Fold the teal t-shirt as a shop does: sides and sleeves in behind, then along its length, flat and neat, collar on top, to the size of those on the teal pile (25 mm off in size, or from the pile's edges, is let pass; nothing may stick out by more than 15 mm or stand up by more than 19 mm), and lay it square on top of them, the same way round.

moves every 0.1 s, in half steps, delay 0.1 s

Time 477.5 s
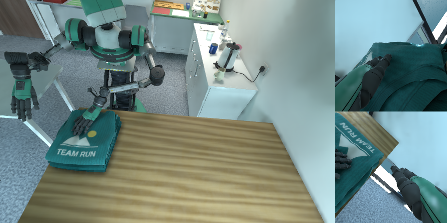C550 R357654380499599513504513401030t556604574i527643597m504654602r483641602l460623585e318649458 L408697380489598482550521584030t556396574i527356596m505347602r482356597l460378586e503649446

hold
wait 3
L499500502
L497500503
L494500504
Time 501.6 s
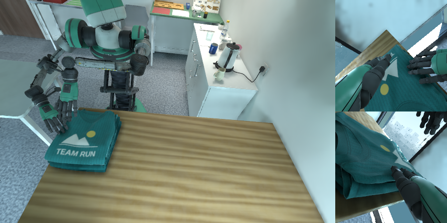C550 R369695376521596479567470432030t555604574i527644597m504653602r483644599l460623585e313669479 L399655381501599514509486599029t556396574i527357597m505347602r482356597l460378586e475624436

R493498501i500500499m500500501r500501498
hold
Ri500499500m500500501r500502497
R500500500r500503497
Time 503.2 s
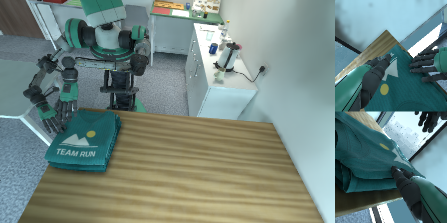C550 R367696376521596479567470432030t555604574i527644597m504654601r482645597l460623585e312669480 L399655381501599514509486599029t556396574i527357597m505347602r482356597l460378586e475624436

R495500502
R493500501i500501498m500500501
R491500501
R488500502
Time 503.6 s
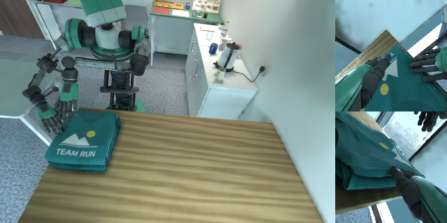C550 R365696377521596479567470432030t555604574i526642599m504654601r482645597l460623585e312668480 L399655381501599514509486599029t556396574i527357597m505347602r482356597l460378586e475624436

R488500502i501503496m500499501
R490498503i500502497
R491496501
R489492500
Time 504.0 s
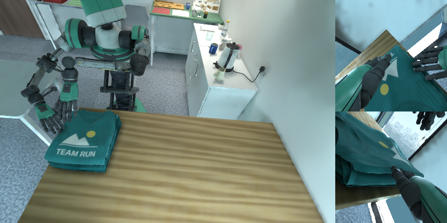C550 R363696377521596479567471432029t555604574i526642599m504653602r482645597l460623585e311668481 L399655381501599514509486599029t556396574i527357597m505347602r482356597l460378586e475624436

R489490500
R489488500
R490488503
R488488502498502499500
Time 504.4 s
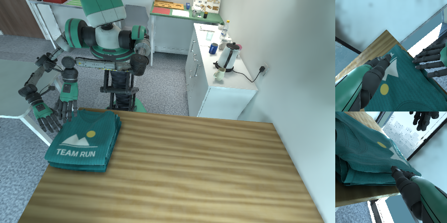C550 R361693377521596479567471432029t555604574i526641600m504653602r482645597l460623585e310667481 L399655381501599514509486599029t556396574i527357597m505347602r482356597l460378586e475624436

R488488504497502497500
R486488503
R486488503497500497500
R486490503
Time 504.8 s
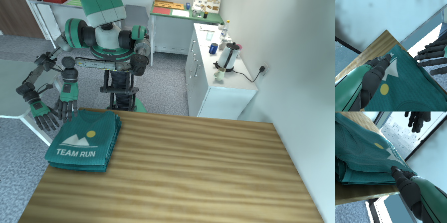C550 R358691377522595477566468432029t555604574i526641600m504653602r482645597l460623585e309666483 L399655381501599514509486599029t556396574i527357597m505347602r482356597l460378586e475624436

R488490504498502499500
R487490501498502499500
R488492502
R490494503499500497500
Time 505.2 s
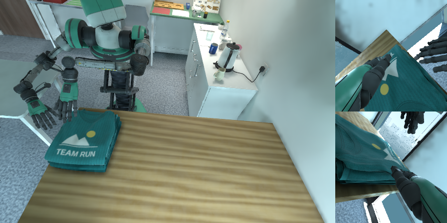C550 R356689378523594476565467432029t555604574i526641600m504653602r482645597l460623585e307665485 L399655381501599514509486599029t556396574i527357597m505347602r482356597l460378586e475624436

R495496502
hold
hold
hold
R502494501502504501500 L506498500
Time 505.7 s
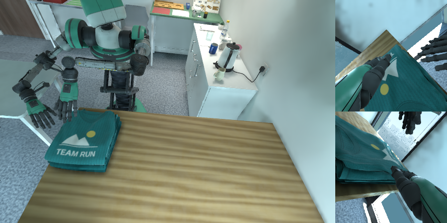C550 R355689378524594476565466432029t555604574i526641600m504653602r482645597l460623585e307665485 L399655381501599514509486599029t556396574i527357597m505347602r482356597l460378586e475624436

R502486501503508503500 L513498501
R502480501505510504500 L517500501
R502478501507510503500 L520500499
R502480501507512503500 L522500498
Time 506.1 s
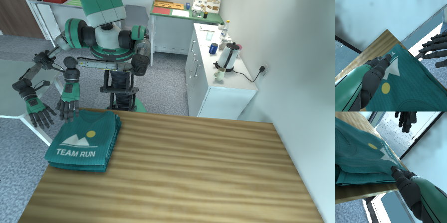C550 R355686378521595478561469427029t555604574i526641600m504653602r482645597l460623585e306664484 L402655381501599514509486599029t556396574i527357597m505347602r482356597l460378586e478625436

R502478501509512504500 L523498501
R502474501509514504500 L525498502
R502472501509514504500 L526498500
R502472501508516506500 L527500498
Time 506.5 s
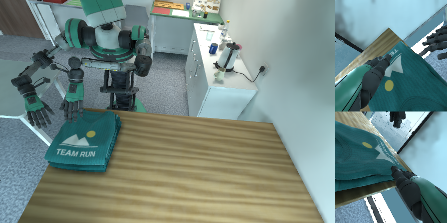C550 R355681378517597482554476420029t555604574i526641600m504653602r482645597l460623585e306661482 L407655381501599514509486599029t556396574i527357597m505347602r482356597l460378586e483625437

R503472499510516506500 L528500501
R502470501511516505500 L530500501e526496504
R504468502511516505500 L530500500
R504468502511518505500 L530498500
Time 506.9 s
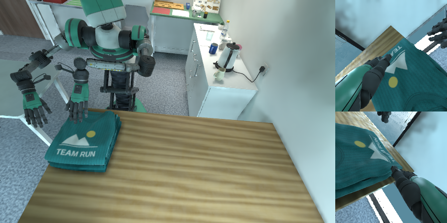C550 R356675379511599488545484412029t555604574i526641600m504653602r482645597l460623585e306658479 L413655381501599514509486599029t556396574i527357597m505347602r482356597l460378586e488625438

R504468500511518505500 L530500501
R503468499511518505500 L530500501
R502468501510518506500 L530500500
R502468501510516506500 L529500499
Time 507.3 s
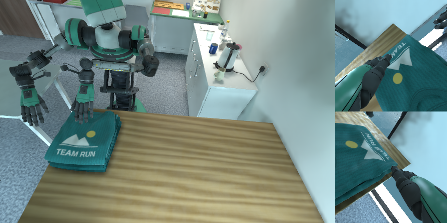C550 R356669379507600495534493406029t555604574i526641600m504653602r482645597l460623585e308656473 L419655381501599514509486599029t556396574i527357597m505347602r482356597l460378586e493626439

R502470501511516505500 L529498499
R503470499511516505500 L530498500
R503470499511516505500 L530498501
R502472501510516506500 L528500501
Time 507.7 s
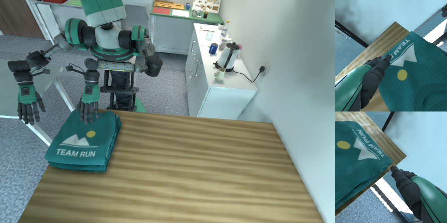C550 R356663379504600502523501403029t555604574i526641600m504653602r482645597l460623585e311653467 L425655381501599514509486599029t556396574i527357597m505347602r482356597l460378586e498627440

R504474502508514506500 L526500500
R502474501509514504500 L524500499
R502476501509514504500 L522500500
R502476501509512504500 L522500500
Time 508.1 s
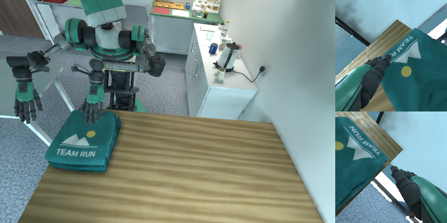C550 R357658380501600509513508401029t555604574i526641600m504653602r482645597l460623585e314650462 L430655381501599514509486599029t556396574i527357597m505347602r482356597l460378586e502628442

R502480501507510505500 L522498500
R502482501506510502500 L517498501
R500484500506508502500 L515500500
R500488500504506502500
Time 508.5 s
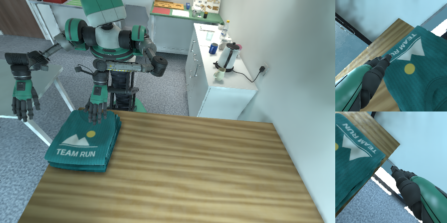C550 R357654380500599513505513401029t555604574i526642600m504653602r482645597l460623585e316647459 L434655381501599514509486599029t556396574i527357597m505347602r482356597l460378586e505628443

hold
L500498500
hold
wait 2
L513500501
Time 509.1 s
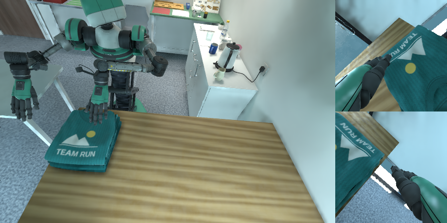C550 R357654380500599514504514401029t555604574i526642599m504653602r482645597l460623585e317647458 L434655381501599514509486599029t556396574i527357597m505347602r482356597l460378586e505628443

L523500501
L535500499e527496513
L539498501
L546498499
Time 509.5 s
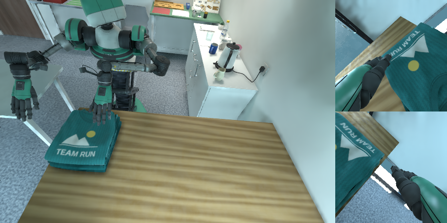C550 R357654380500599514504514401029t555604574i526642599m504653602r482645597l460623585e317647458 L440655380501599514509486599029t556396574i527357597m505347602r482356597l460378586e509628445

L549500501
L552500500
L554500500
L555498499
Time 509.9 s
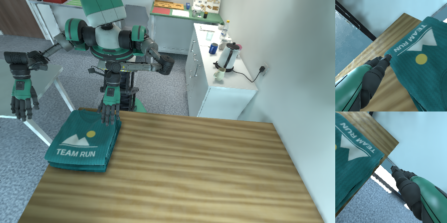C550 R357654380500599514504514401029t555604574i526642599m504653602r482645597l460623585e317647458 L450655380501599514509486599029t556396574i527357597m505347602r482356597l460378586e516629450

L555500499
L552500500
L549500501
L546498499
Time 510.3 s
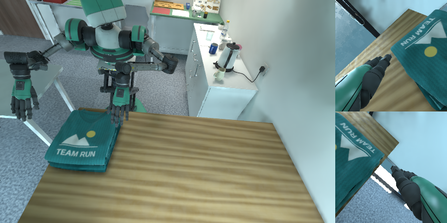C550 R357654380500599514504514401029t555604574i526642599m504653602r482645597l460623585e317647458 L461655380501599514509486599029t556396574i527357597m505347602r482356597l460378586e522629454

L543498500
L537500500
L530500500
L518500499
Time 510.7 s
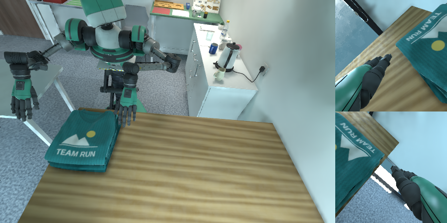C550 R357654380500599514504514401029t555604574i526642599m504653602r482645597l460623585e317647458 L469655380501599513509487599029t556396574i527357597m505347602r482356597l460378586e526630458

L506498500
hold
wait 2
R503506508498496499500e490500509 L497506507500502500500
R505512515498492499500 L494512515497506501500e511498511
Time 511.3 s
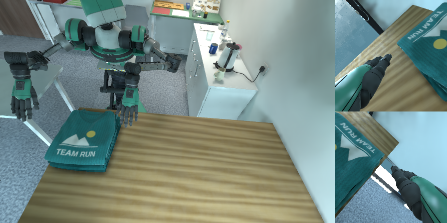C550 R357654380500599513505513401029t555604574i526642599m504653602r482645597l460623585e316647459 L470655380501599513510487599029t556396574i527357597m505347602r482356597l460378586e526630458

R505516519496490498500 L492514520497510501500
R504514521496490498500 L489512521495510502500
R506518522494490498500 L488518523497510503500
R507518525494488498500 L488518523497512503500
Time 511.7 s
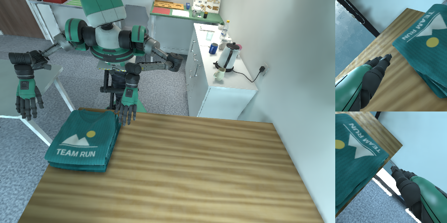C550 R358658384500599510512510401029t555604574i526642599m504653602r482645597l460623585e312649463 L467659384501599511517489598029t556396574i527357597m505347602r482356597l460378586e529631462

R507520525495486496500 L488520523495514502500
R506520526497486497500 L488520523495514502500
R508522527494486498500 L489522526495514502500
R509522525494486498500 L487520527494514504500
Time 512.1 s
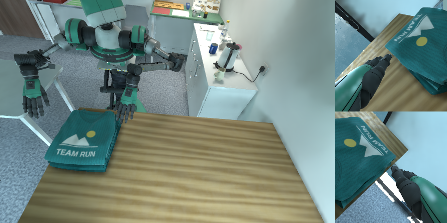C550 R360662389500600507522506403029t555604574i526642599m504653602r482645597l460623585e308652470 L465663389500600507526493596029t556396574i527357597m505347602r482356597l460378586e532633466

R509524525494484498500 L489522528494516504500
R507522525494484498500 L488522525494516504500
R506524526494484498500 L488524525495516502500
R509524525493484495500 L488524525495516502500
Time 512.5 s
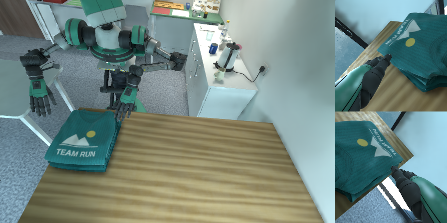C550 R361667394501600502533502406029t555604574i526642599m504653602r482645597l460623585e305654477 L463668394498600502537499593029t556396574i527357597m505347602r482356597l460378586e536634471

R507526525493482495500 L490524524494518504500
R508526523493482497500 L491524522494518504500
R506524522493482497500 L489524521494518504500
R507526520494482498500 L490524520492518503500
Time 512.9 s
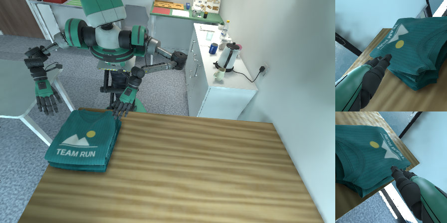C550 R363672399504600497544496411029t555604574i526642599m504653602r482645597l460623585e301654484 L460673398496600498548503587029t556396574i527357597m505347602r482356597l460378586e538635476

R506526518495482496500 L491524518492518503500
R507526516493482495500 L491524516492518503500
R505524513493480497500 L492524514494520504500
R506524511493480497500 L493524512494520504500
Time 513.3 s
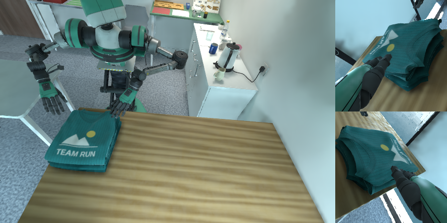C550 R365678402506600493556491418029t555604574i526642599m504653602r482645597l460623585e299653490 L458678401493600493560509580029t556396574i527357597m505347602r482356597l460378586e540636480

R505526509493482497500 L494524508492518503500
R506526507493482495500 L495524507492518503500
R505524504495486496500 L497524503494514504500
R503524503495490496500 L497524503497510503500
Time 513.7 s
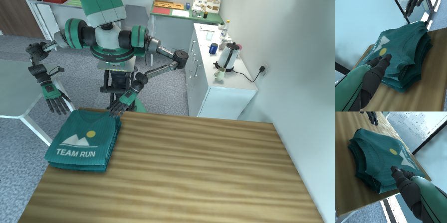C550 R366683403510599489565486426030t555604574i526642599m504653602r482645597l460623585e298654493 L457683402490599489569515571029t556396574i527357597m505347602r482356597l460378586e541637482

R505524504497492497500 L495522502497508503500
R506524502497492497500 L495522502498508504500
R506524502497492497500 L497522503498508504500
R504522502497492497500 L497520501497508503500
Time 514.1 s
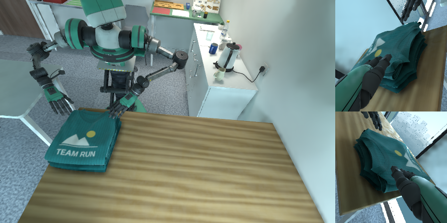C550 R367688403513598488569482430030t555604574i526643598m504653602r482645597l460623585e298655495 L456687403487598488572517567029t556396574i527357597m505347602r482356597l460378586e541639482

R504518502496492498500 L499518502497508503500
R504516502497492497500 L499518502498508504500
R502516501499492497500 L500514500498506504500
R500514500499494497500 L500512500499506502500
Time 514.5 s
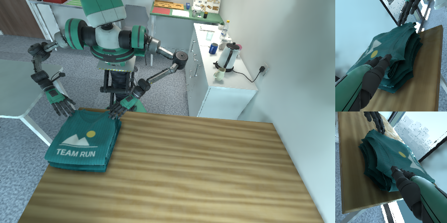C550 R367691403515598487573480434030t555604574i526643598m504653602r482645597l460623585e298656496 L456691403484598487575520563029t556396574i527357597m505347602r482356597l460378586e541640483

R500512500 L500510500
R500510500 L499510502
R500508500 L499508502
R500508500 L500508500
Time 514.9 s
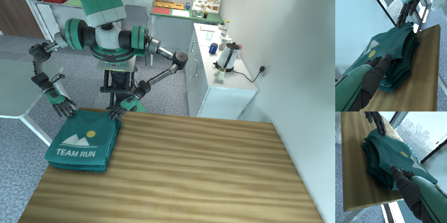C550 R368694403516598486573479435030t555604574i526643598m504653602r482645597l460623585e299657496 L456693403484598488576520561029t556396574i527357597m505347602r482356597l460378586e541640483

R500506500 L500506500
R499506502 L500506500
R499504502 L500504500
R500504500 L500504500
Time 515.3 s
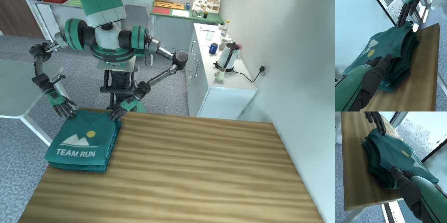C550 R367695403516598486573479435030t555604574i526643598m504654602r482645597l460623585e299657496 L456694403484598488576520561029t556396574i527357597m505347601r482356597l460378586e540641483

R500504500i501502498 L500504500
hold
Ri501502497
Ri500501499
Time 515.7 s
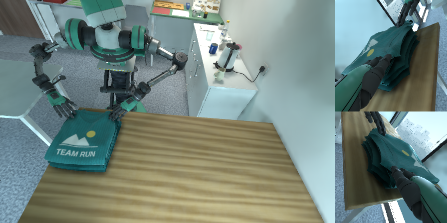C550 R368695403516598486573479435031t555604574i527644596m504654601r482645597l460623585e299658496 L456695403484598487576521561029t556396574i527357597m505347601r482356597l460378586e540641483

Ri500499500 Lm500500501
Ri500499501
Rm500499501
hold
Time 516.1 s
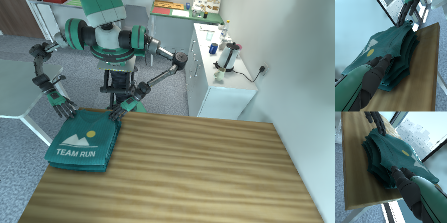C550 R368695403516598486573479435030t555604574i527644596m504654602r482645597l460623585e299658496 L456695403484598487576521561029t556396574i527357597m505347602r482356597l460378586e540641483

hold
R500502500 L502502501
hold
R499504502 L502504501
L501502503
R497502503 L503502503
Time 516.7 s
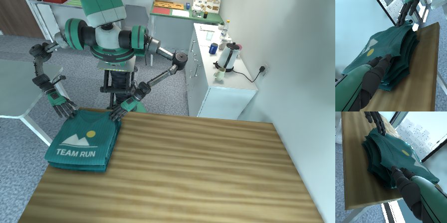C550 R367696403516598486573479435031t555604574i527644596m504654601r482645597l460623585e299658497 L456696403484598487576521561030t556396574i527357597m505347602r482356597l460378586e540641483

R497500503m500498502 L506500502
R495500502 L506500502
R495500502 L507500503
R494500504m500498503 L507500503
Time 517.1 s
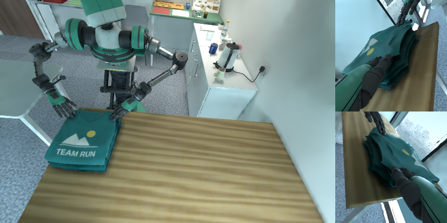C550 R367696404516598486573479435031t555604574i527644596m504654601r482645597l460623585e298657497 L457696403484598487576521561030t556396574i527357597m505347602r482356597l460378586e541640484

R495500507 L507498503
R494500504 L507498503m499500500
R494500504 L507500503
Rm500497503
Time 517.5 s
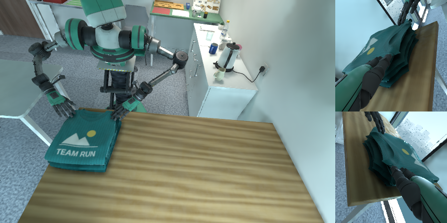C550 R366696404516598486573479435031t555604574i527644596m505654601r482645597l460623585e297656498 L459696404484598488576521561030t556396574i527357597m504346602r482356597l460378586e542640485

Li499500500
hold
Lm500501501
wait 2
R500500500
Lm501501500
Rm499498503
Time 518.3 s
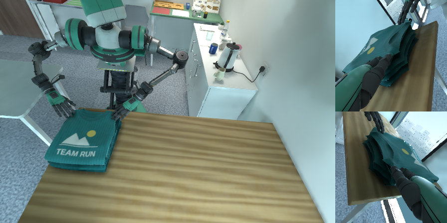C550 R365696405516598486573479435030t555604574i527644596m505653602r482645597l460623585e297656498 L459696404484598487576521561029t556396574i527357597m504347602r482356597l460378586e542640485

hold
Lm500500501
Lm500501502
Rm499498501 Lm500500501
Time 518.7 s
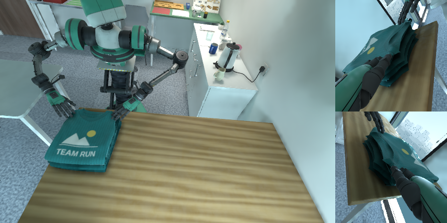C550 R365696405516598486573479435030t555604574i527644596m504653603r482645597l460623585e297656499 L459696404484598487576521561030t556396574i526357597m505347602r482356597l460378586e542640485

Rm499499501
Rm499498501
hold
Rm500497502
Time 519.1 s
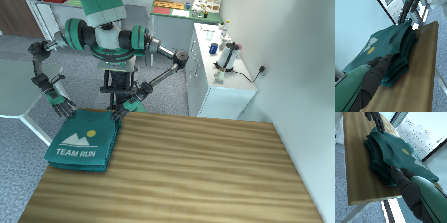C550 R365696405516598486573479435030t555604574i527644596m504653602r482645597l460623585e297656498 L459696404484598487576521561030t556396574i526357597m505346602r482356597l460378586e542640485

hold
Rm500498502
hold
Rm500498503
hold
Rm500498503 Lm499501501
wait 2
L503500499
hold
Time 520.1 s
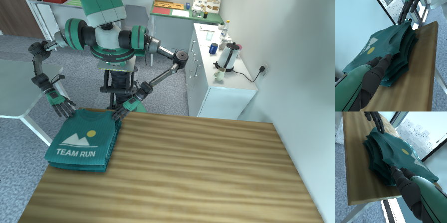C550 R365696405516598486573479435030t555604574i527644596m504653602r482645597l460623585e297656499 L459696404484598487576521561029t556396574i526357597m504347602r482356597l460378586e542640485

L503502499
R498500499m500499502 L503502499
R498498499 L504502500
L504502500
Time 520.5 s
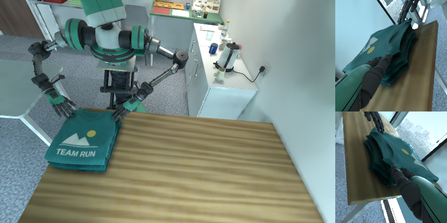C550 R365696405516598486573479435030t555604574i527644596m505654602r482645597l460623585e297656499 L460696404484598487576521561029t556396574i526357597m504347602r482356597l460378586e542640485

R499498497m499500500 L505502498m501500500
Rm499501499 L507500499
R499500497m499501498 L509500499
R498500499 L509500499
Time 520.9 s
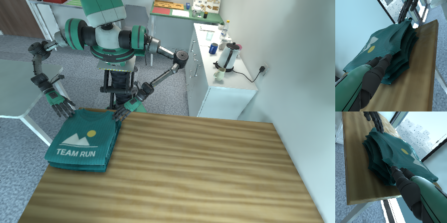C550 R365696404516598486573479435031t555604574i527644596m505654602r482645597l460623585e297656498 L461696404484598487576521561030t556396574i526357597m505346602r482356597l460378586e542639486

R496498498m499500498 L507498499m499500500
R496496498m499501498 L505496498
R497494497m499501498 L505494498m499500501
R497492497m499501497 L505490498m499501501
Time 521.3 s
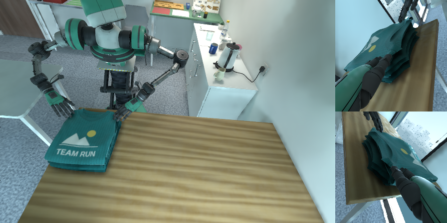C550 R364695404516598486573479435030t555604574i527644596m504652604r482645597l460623585e297655498 L462696403484598487576521561030t556396574i526357597m505346601r482356597l460378586e542639486

R498490499m499502495 L503486499
R498488499m500504493 L503486499
R498488499 L503486499
R498488499m501500500 L501488498
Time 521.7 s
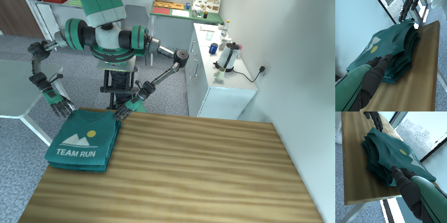C550 R364693404516598486573479435031t555604574i527644596m504655599r482645597l460623585e297655498 L463693403484598487576521561029t556396574i526357597m504347602r482356597l460378586e542638487

Rm500498504
hold
Rm500499502
hold
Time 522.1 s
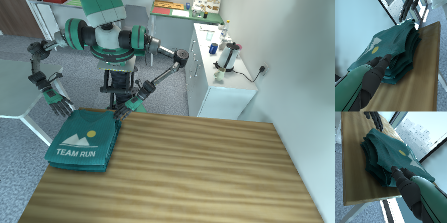C550 R364692404516598486573479435030t555604574i527644596m504653602r482645597l460623585e297654498 L463692403484598488576520561029t556396574i526357597m504347602r482356597l460378586e542638487

hold
R500496500499502502500 L500494500500498500500
R500490500 L500490500500496500500
R500486500502504501500 L500486500501496498500
R500486500502504501500 L499486502501496498500
